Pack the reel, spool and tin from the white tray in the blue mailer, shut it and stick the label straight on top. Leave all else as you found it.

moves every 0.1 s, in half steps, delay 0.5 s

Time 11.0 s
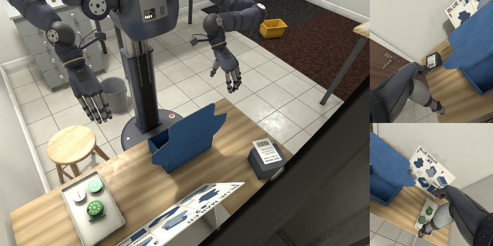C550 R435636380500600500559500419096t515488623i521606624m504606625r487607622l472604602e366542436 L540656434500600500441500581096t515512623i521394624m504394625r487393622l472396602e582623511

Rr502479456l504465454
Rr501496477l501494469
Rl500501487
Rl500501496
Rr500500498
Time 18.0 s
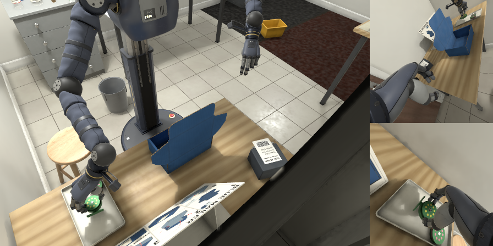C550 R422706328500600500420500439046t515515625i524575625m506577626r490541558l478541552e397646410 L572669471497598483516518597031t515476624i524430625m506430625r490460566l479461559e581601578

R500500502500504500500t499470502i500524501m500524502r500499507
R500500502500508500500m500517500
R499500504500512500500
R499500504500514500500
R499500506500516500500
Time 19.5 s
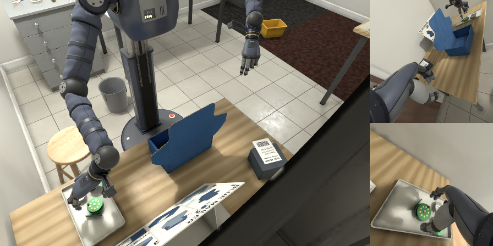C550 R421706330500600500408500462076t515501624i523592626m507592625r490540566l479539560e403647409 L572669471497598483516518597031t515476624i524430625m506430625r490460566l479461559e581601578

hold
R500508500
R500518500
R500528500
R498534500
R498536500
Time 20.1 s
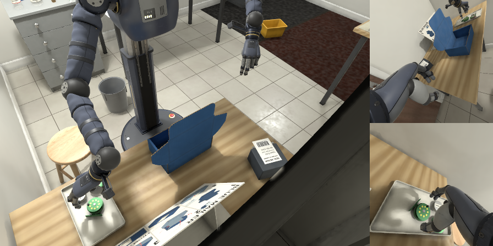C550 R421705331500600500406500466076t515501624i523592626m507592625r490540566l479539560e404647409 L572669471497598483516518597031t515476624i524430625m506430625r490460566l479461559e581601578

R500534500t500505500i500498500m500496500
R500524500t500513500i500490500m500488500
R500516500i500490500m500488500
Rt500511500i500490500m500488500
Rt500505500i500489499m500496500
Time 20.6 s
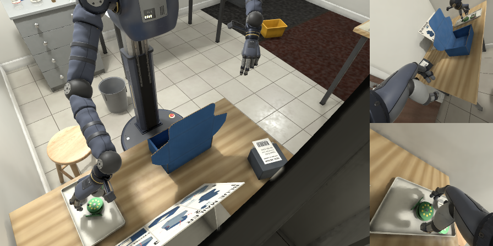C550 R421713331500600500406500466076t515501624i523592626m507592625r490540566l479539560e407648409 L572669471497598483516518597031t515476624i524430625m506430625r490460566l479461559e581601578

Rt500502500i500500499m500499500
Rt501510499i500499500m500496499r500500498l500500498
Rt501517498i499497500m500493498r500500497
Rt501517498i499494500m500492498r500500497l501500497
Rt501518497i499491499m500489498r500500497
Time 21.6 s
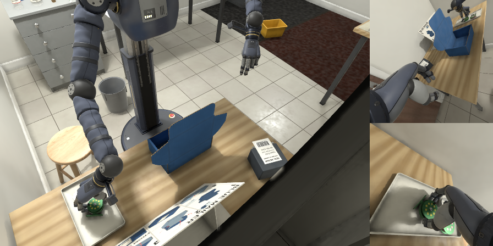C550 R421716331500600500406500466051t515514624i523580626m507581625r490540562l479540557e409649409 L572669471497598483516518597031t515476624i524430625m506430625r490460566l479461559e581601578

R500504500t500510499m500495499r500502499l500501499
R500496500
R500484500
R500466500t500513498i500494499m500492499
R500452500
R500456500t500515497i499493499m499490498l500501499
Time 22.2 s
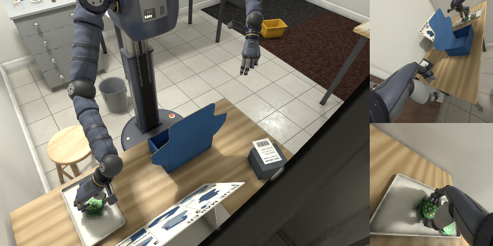C550 R421716330500600500406500466048t516515625i524578625m507579625r490541559l479540553e409649409 L572669471497598483516518597031t515476624i524430625m506430625r490460566l479461559e581601578

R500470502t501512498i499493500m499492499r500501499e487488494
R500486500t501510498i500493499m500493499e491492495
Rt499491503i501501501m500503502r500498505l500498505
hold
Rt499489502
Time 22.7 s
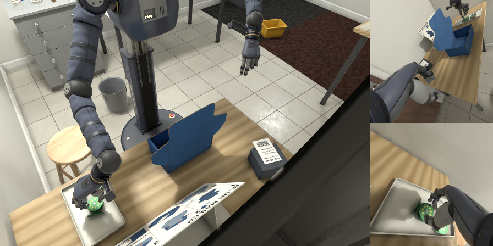C550 R421707330500600500406500466029t515528623i523573624m506571624r490542558l478541553e405648409 L571669471497598483516518597031t515476624i524430625m506430625r490460566l479461559e581601578

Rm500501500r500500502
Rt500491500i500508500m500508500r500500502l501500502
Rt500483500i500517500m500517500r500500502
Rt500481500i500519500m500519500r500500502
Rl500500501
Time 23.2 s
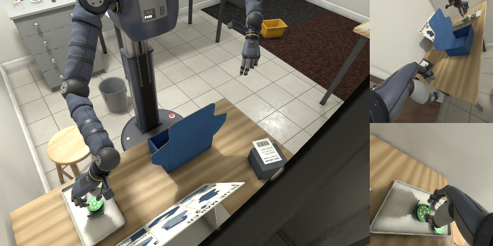C550 R421706330500600500406500466033t515523625i524571625m506571625r490540563l478539557e404647408 L572669471497598483516518597031t515476624i524430625m506430625r490460566l479461559e581601578

hold
hold
hold
R500502502
R500504502
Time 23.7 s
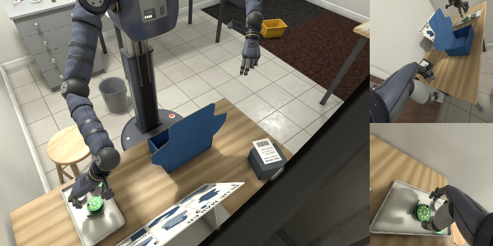C550 R421706330500600500406500466073t515503625i524591626m506591625r490540565l479539559e404647408 L572669471497598483516518597031t515476624i524430625m506430625r490460566l479461559e581601578

hold
R498502502
R498502502
R500504502
R500504502
R499504504500502500500
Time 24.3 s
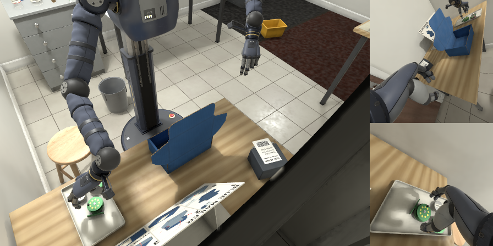C550 R421706331500600500406500466076t515501624i524592626m506592625r490540566l479539559e404647408 L572669471497598483516518597031t515476624i524430625m506430625r490460566l479461559e581601578

R500506502
R500514502
R500524500
R500534500
R500538500
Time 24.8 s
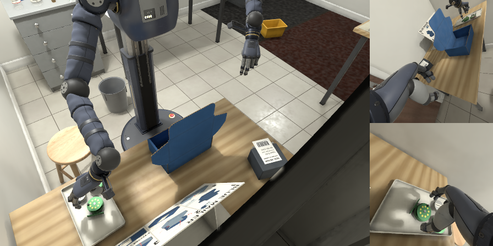C550 R421707331500600500406500467076t515501624i524592626m506592625r490540566l479539559e404647409 L572669471497598483516518597031t515476624i524430625m506430625r490460566l479461559e581601578

R500532502
R500522500
R498512500
R500504500
hold
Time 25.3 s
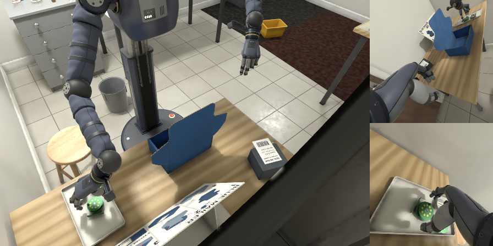C550 R421713331500600500405500467076t515501624i524592626m506592625r490540566l479539559e407649409 L572669471497598483516518597031t515476624i524430625m506430625r490460566l479461559e581601578

hold
hold
R500502500
hold
R500504500
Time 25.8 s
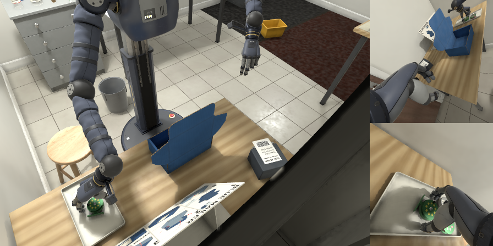C550 R421717331500600500406500467076t515501624i524592626m506592625r490540566l479539559e408649410 L572669471497598483516518597031t515476624i524430625m506430625r490460566l479461559e581601578

R500504500
R500504500
R500504500
R500504500
R500506500
R500508500
R500500500500500500500m501500500
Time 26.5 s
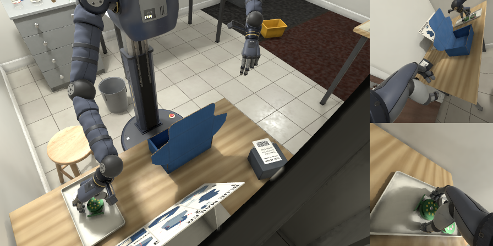C550 R421718331500600500406500467076t515501624i524592626m506592625r490540566l479539559e409649410 L572669471497598483516518597031t515476624i524430625m506430625r490460566l479461559e581601578

hold
hold
hold
hold
hold
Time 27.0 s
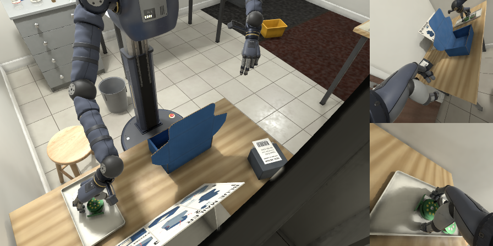C550 R421719331499600500406499467076t515501624i524592626m506593625r490540566l479539559e409649410 L572669471497598482516518597031t515476624i524430625m506430625r490460566l479461559e581601578

R500500500500500498500t500501500m499499501
Rt500509500i500492500m499490500
R498498500t500512500i500489500m500488500
Rt500512500i500489500m500488500
Rt500511500i500489500m500488500
Rt500501500i499500500m500499500
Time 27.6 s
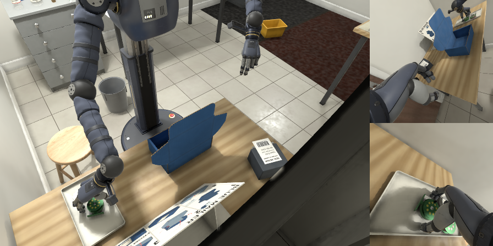C550 R421718331500600500405500467076t515501624i524592626m507592625r490540566l479539559e409649410 L572669471497598483516518597031t515476624i524430625m506430625r490460566l479461559e581601578

Rt501509499i499498499m500497498r500500499l500500498
Rt501518498i499495499m500493498r500500497l501500497
Rt501520497i500492499m500491498
Rt501521497i500489499m500488498r500500497l501501497
Ri499489499m500487498r500500497
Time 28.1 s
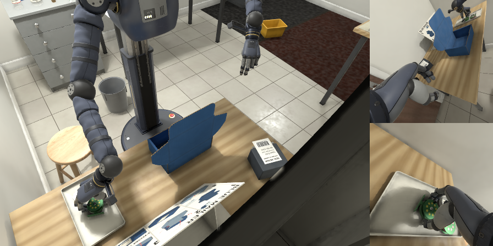C550 R420718331500600500405500467054t515511625i524579626m506580626r490540566l479539559e408649410 L572669471497598483516518597031t515476624i524430625m506430625r490460566l479461559e581601578

Rl500500498
Ri499490499r500500497l500500498
hold
Rr500501497l500501498
R500498500
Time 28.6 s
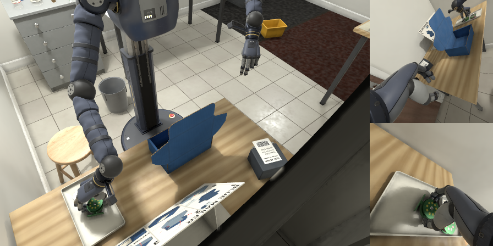C550 R421718331500600500406500467051t515514624i524580625m507581625r490540562l479540556e409649410 L572669471497598483516518597031t515476624i524430625m506430625r490460566l479461559e581601578

R500488500
R500476500r499501499l500501499
R500462500
R500454500
R498458500r500501499
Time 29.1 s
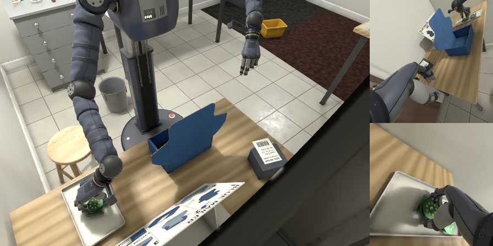C550 R421718331500600500406500467051t515513624i524579625m507580625r491541557l479541552e408649410 L572669471497598483516518597031t515476624i524430625m506430625r490460566l479461559e581601578

R500470500
R500484500
hold
R500498500
hold
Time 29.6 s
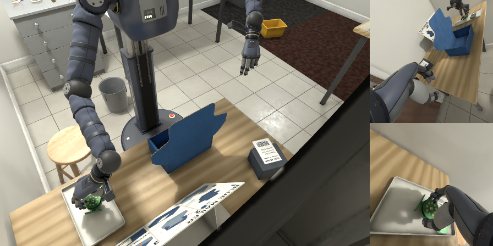C550 R421710331500600500406500467051t515513624i524579625m507580625r490542557l478542551e405648409 L572669471497598483516518597031t515476624i524430625m506430625r490460566l479461559e581601578

R502498502500498498500
R508496511500494498500
R519494521500486500500
R535488538500474500500
R551482552500464500500
R560478568500458500500e456510524
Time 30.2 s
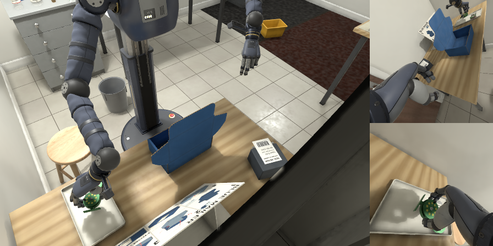C550 R421707331501600500406501467051t515513624i524579625m507580625r490542556l478542551e404648409 L572669471497598483516518597031t515476624i524430625m506430625r490460566l479461559e581601578

R567478575500452500500e458506522
R571478578500450500500e467504519
R573476576502450500500t500521496i499491499e476502514
R574476574502450500500e484502510
R578478571500448498500e491502507
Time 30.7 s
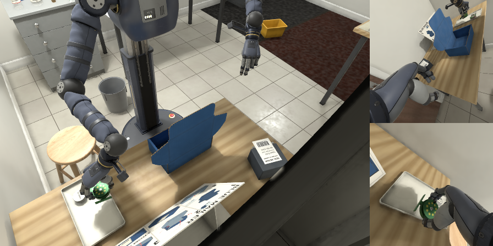C550 R431703343501600500417501444051t515513624i524579625m507580626r490542556l478542551e395651415 L572670471497598483516518597031t515476624i524430625m506430625r490460566l479461559e581601578

R580480569500448498500e502502502
R581480567500450500500e510504498
R585482564500450500500e519506497
R585486564502450498500e525506496
R586490562502450498500
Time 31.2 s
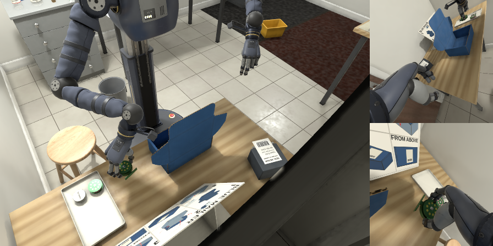C550 R451697363501600500452500412051t515513624i524579625m507580626r490542556l478542551e389652418 L572669471497598483516518597031t515476624i524430625m506430625r490460566l479461559e581601578

R588496562500448500500
R588498562498448500500
R587500564500450498500
R587502564500450498500e541506494
R586502562500450498500e546502491
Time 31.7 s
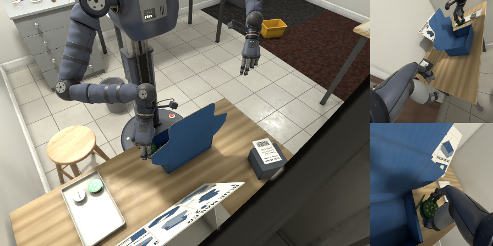C550 R474693380500600501497501400051t515513624i524579625m507580626r490542556l478542551e394653418 L572669471497598483516518597031t515476624i524430625m506430625r490460566l479461559e581601578

R579502555500454500500
R569502549500460500500
R551500536500472498500
R531500523500482498500
R515500510
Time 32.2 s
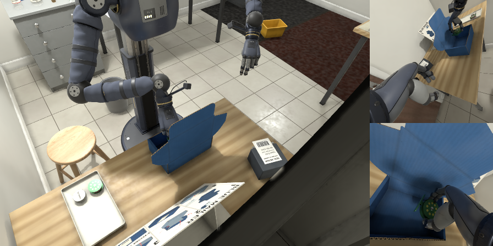C550 R497693397500600500543500410051t515513624i524579625m507580626r490542556l478542551e406656416 L572670471497598483516518597031t515476624i524430625m506430625r490460566l479461559e581601578

R503500505502496498500
hold
R498498500500500500500
hold
hold
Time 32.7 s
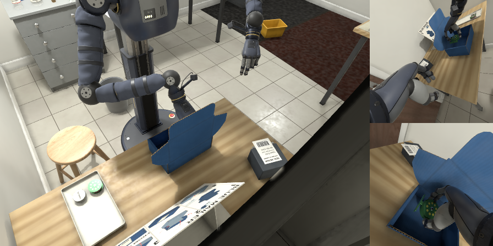C550 R510694405500600500563500422051t515513624i524579625m507580626r490542556l478542551e413657416 L572669471497598483516518597031t515476624i524430625m506430625r490460566l479461559e581601578

R500516500
R500536498
R498564498
R498580498t502521497m499488497e493514517
R498582500e495514517
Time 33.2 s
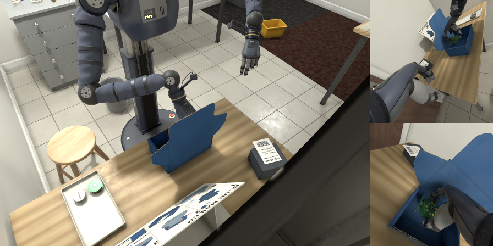C550 R510694405501600500563500423051t515513624i524579625m507580626r490542556l478542551e413657416 L572669471497598483516518597031t515476624i524430625m506430625r490460566l479461559e581601578

R500568500e500512516
R500546500
R498524500t501516498i499493499m500491498
R498510500t500505500i500498500m500497500
R500506502t500499500i500501500m500501500
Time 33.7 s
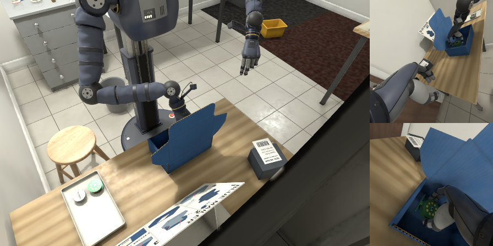C550 R509710405501600501563500423051t515513624i524579625m506580625r490542556l478542551e412660420 L572669471497598483516518597031t515476624i524430625m506430625r490460566l479461559e581601578

Rt500498500i500502500m500502500
R500500500t500498500i500503500m500503500
Rt500497500i500504500m500504500
Rt500495500i500506500m500506500r500500503l501498502
Ri500505500r500499504l501498503
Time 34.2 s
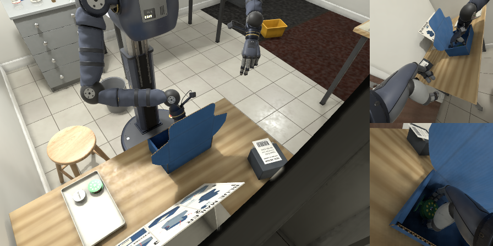C550 R509718405501600500563500423054t515511624i524580625m506581626r490542556l478542551e412661422 L572669471497598483516518597031t515476624i524430625m506430625r490460566l479461559e581601578

Rr500498507l500498506
R500498500r500500504
R500486500r500500503l500500503
R500470500r500500502l501500502
R498446500
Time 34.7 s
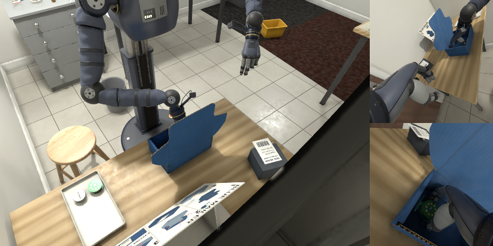C550 R509718405501600500563500423066t515506624i524587625m506588626r490542559l479540553e412661422 L572669471497598483516518597031t515476624i524430625m506430625r490460566l479461559e581601578

R494428497t500501500r500500502l500500502
R483422493r500499501l500500501
R465428489500502500500t500498500i500502500m500502500r500499501
R441444477500504500500t500498500e447470476
R422464468500506500500e428464479
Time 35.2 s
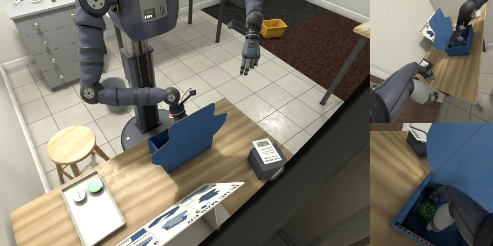C550 R509711405501600500563500423068t515505624i524588625m506588626r490541564l479539559e412660421 L572670471497598483516518597031t515476624i524430625m506430625r490460566l479461559e581601578

R409478458502508500500e415460487
R404488453502508500500e412456495
R405496447500508502500e412450497
R408500443500508502500e415444499
R410500440500508500500
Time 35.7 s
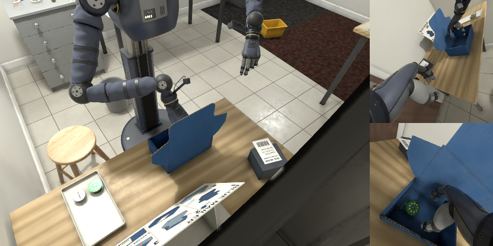C550 R497695400501600500561499421070t515504624i524589625m506590626r490540566l479539560e401653415 L572670471497598483516518597031t515476624i524430625m506430625r490460566l479461559e581601578

R408500439500508500500
R408502439500508500500
R408504439500508500500
R410510440500508500500
R410514440500508500500
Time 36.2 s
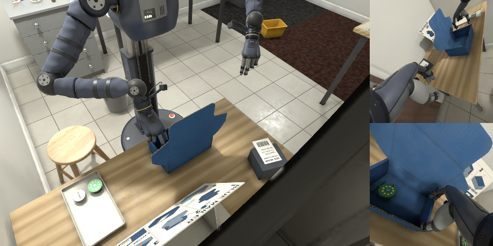C550 R472693386501600500555500416071t515504624i524589625m506590626r490540566l479539560e378640415 L572669471497598483516518597031t515476624i524430625m506430625r490460566l479461559e581601578

R410520440500508500500
R410524442500508500500
R412524442500508500500
R412524442500508500500
R417524447500508500500
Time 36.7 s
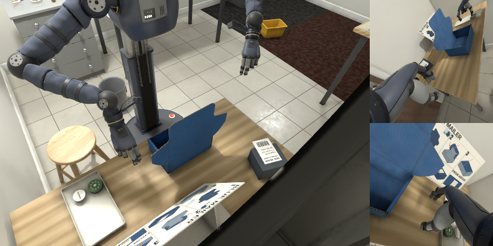C550 R448695370501600500549500413071t515504624i524589625m506590626r490540566l479539560e362623417 L572669471497598483516518597031t515476624i524430625m506430625r490460566l479461559e581601578

R428520455500506500500
R449514466500504502500
R467510477500504502500
R485506490
hold
